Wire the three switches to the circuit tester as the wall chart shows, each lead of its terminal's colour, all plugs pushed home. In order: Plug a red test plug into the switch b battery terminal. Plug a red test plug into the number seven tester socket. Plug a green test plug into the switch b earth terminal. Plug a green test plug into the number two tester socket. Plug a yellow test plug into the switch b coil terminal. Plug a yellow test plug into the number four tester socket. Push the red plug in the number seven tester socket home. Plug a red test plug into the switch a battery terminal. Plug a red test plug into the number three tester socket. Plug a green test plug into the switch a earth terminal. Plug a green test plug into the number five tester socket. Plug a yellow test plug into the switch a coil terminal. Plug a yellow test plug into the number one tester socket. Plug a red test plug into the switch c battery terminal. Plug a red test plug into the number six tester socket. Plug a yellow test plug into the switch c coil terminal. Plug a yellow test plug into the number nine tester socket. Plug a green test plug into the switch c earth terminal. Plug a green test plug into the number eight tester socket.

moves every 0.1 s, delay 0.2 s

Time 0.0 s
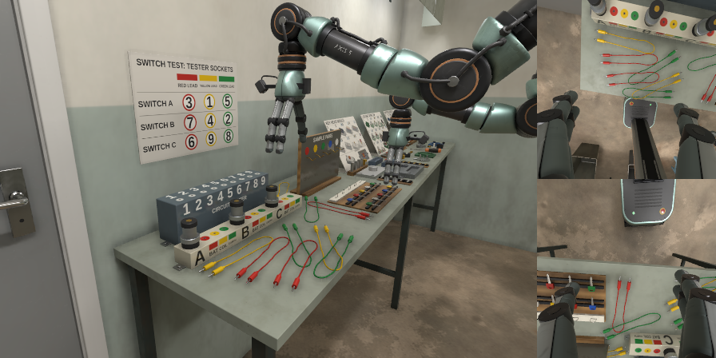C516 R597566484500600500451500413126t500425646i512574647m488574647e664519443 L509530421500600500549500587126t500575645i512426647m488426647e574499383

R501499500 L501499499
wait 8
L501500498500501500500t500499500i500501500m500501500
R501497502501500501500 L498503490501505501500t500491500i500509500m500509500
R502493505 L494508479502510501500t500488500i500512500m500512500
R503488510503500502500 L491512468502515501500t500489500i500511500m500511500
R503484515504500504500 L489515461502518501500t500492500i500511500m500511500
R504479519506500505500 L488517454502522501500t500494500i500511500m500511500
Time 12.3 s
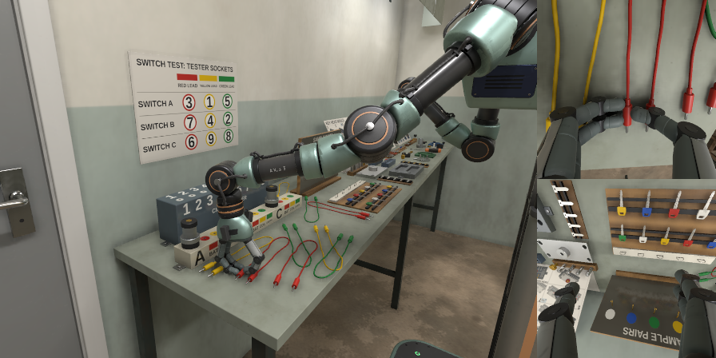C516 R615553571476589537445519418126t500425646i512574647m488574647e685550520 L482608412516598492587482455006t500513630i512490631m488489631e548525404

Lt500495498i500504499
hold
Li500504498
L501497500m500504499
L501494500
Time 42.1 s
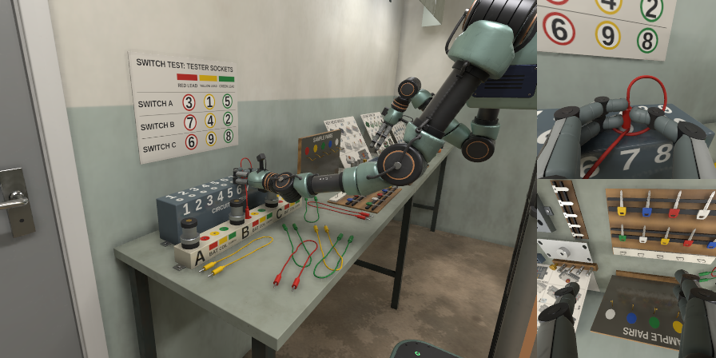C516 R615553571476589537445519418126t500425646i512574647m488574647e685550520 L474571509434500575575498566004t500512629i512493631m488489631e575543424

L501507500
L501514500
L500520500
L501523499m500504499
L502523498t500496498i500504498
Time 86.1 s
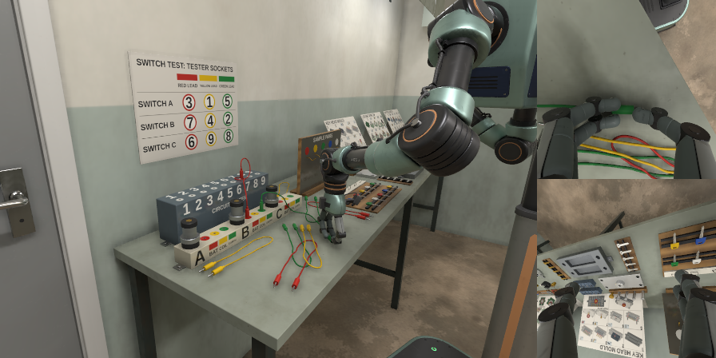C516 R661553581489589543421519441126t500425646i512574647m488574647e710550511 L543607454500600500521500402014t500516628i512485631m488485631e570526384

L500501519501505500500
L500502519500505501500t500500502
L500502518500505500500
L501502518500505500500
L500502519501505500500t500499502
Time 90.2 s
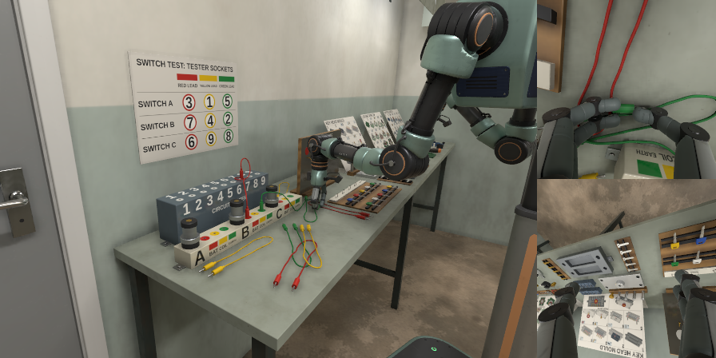C516 R661553582489589543421519441126t500425646i512574647m488574647e710550511 L543607519500600500458500409014t500517629i512485631m488485631e588548453

L501501504
L501496500
L501490499
L500484499
L500481499t500500499
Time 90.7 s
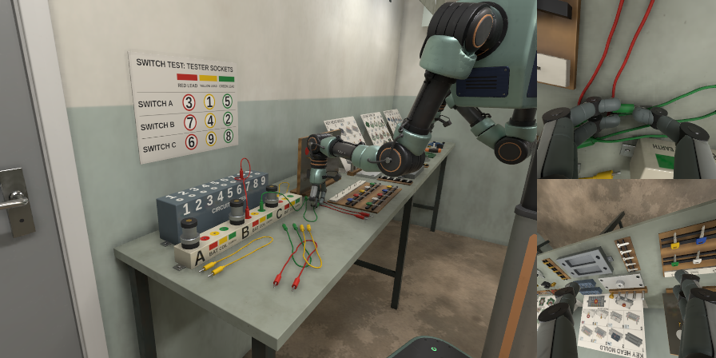C516 R661553582489589543421519441126t500425646i512574647m488574647e710550511 L544605522500600500456500410014t500516631i512485631m488485631e588547456

L500487499
L501495499
Lt500500499
L500499499
hold
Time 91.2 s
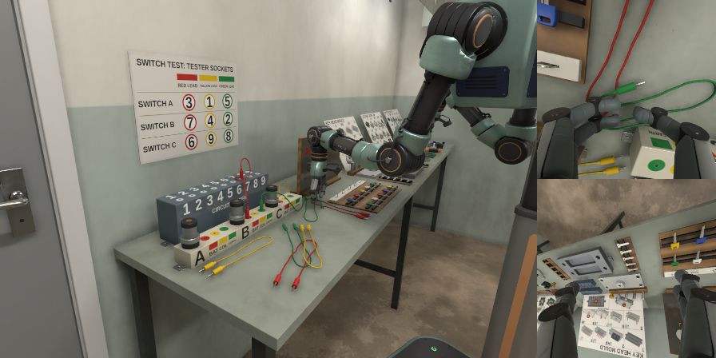C516 R661553582489589543421519441126t500425646i512574647m488574647e710550511 L544600522500600500456500410014t500516630i512485631m488485631e588547456

hold
hold
hold
hold
hold
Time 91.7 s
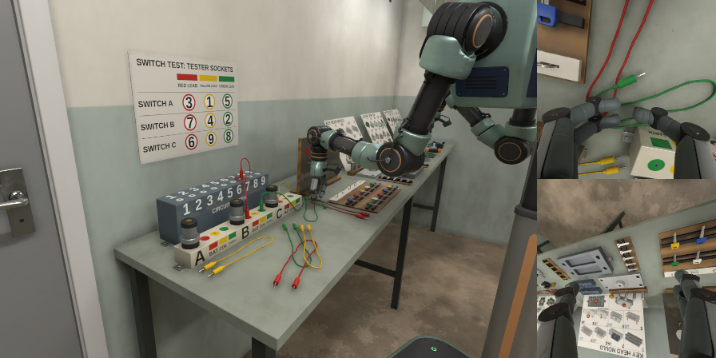C516 R661553582489589543421519441126t500425646i512574647m488574647e710550511 L544600522500600500456500410014t500516629i512485631m488485631e588547456

hold
L500499499
hold
hold
hold
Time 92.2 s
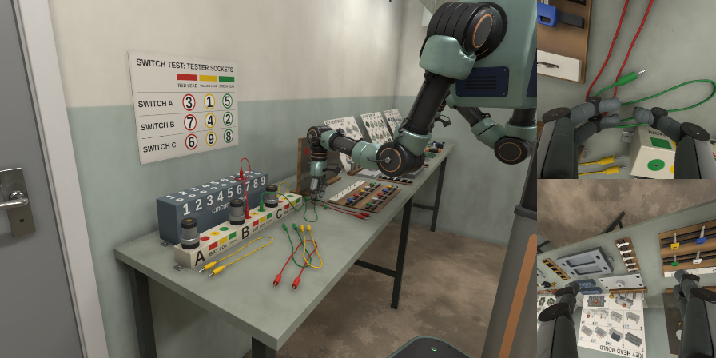C516 R661553582489589543421519441126t500425646i512574647m488574647e710550511 L543600522500600500456500410014t500516629i512485631m488485631e587547456

hold
hold
hold
hold
hold
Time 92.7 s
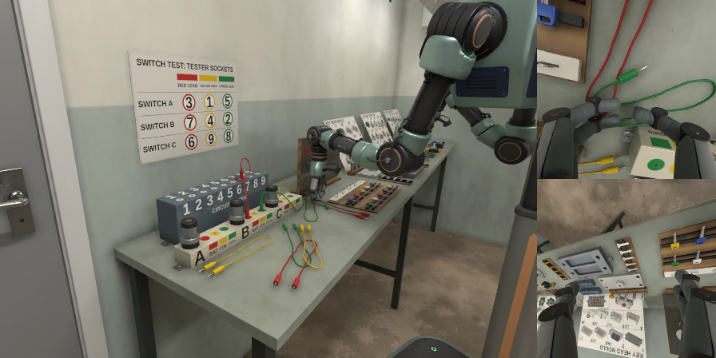C516 R661553582489589543421519441126t500425646i512574647m488574647e710550511 L543600522500600500456500410014t500516629i512485631m488485631e587547456

hold
hold
L501491499500496500500
L501483498500491500500
L502483499500486500500
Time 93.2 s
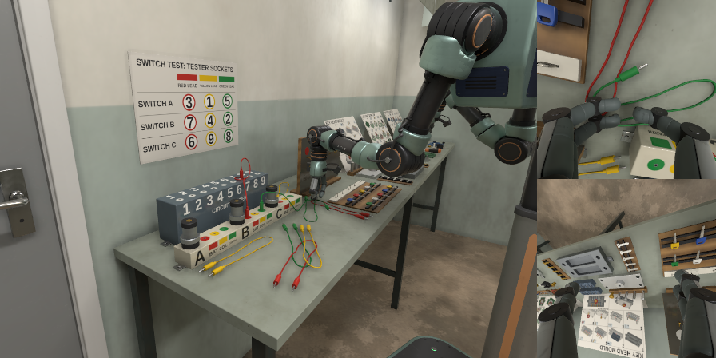C516 R661553582489589543421519441126t500425646i512574647m488574647e710550511 L543600522500600500456500410014t500516629i512485631m488485631e587547456

L502487498500481499500
L503490499500476499500
L503492498500472499500
L503493498500470499500
L503494498500470499500
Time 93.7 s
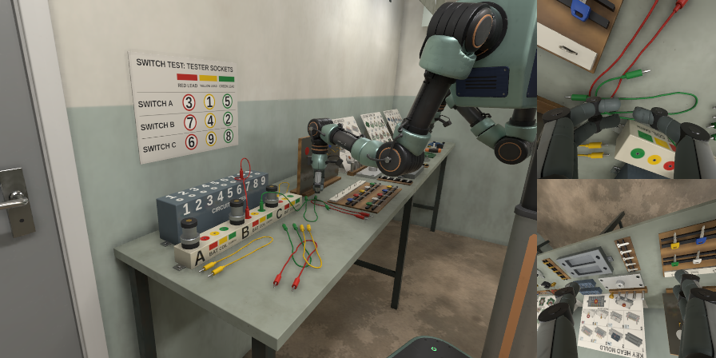C516 R661553582489589543421519441126t500425646i512574647m488574647e710550511 L545592522501600500494500400014t500516629i512485631m488485631e588547456

L504494498500470499500
L504494498500469499500
L504495498499470499500
L504496498499470499500
L504496499500470499500
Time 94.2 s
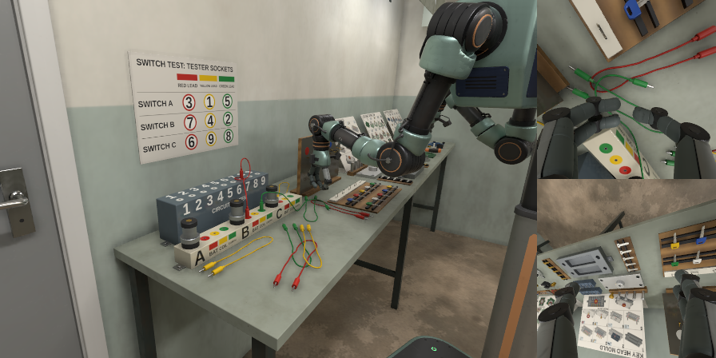C516 R661553582489589543421519441126t500425646i512574647m488574647e710550511 L546590521502600500544499410014t500516629i512485631m488485631e588547456

L504496498500469499500
L504497498500470500500
L504498498500470500500
L504499499499470500500
L505501499499471500500
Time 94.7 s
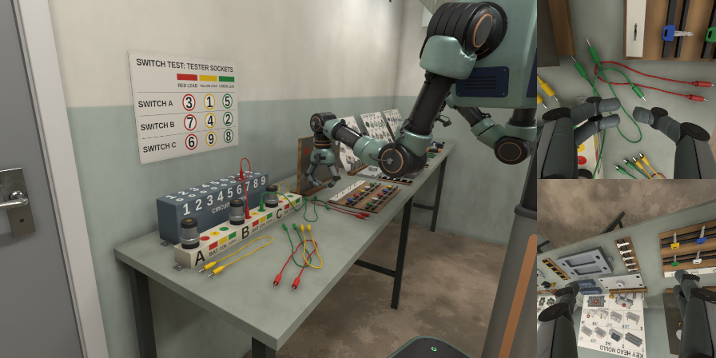C516 R661553582489589543421519441126t500425646i512574647m488574647e710550511 L548588520503600501585498447014t500516629i512485631m488485631e589547455

L505504500499474500500
L504507499499477501500
L505512500499482502500
L505517500499487502500
L503517500499493502500
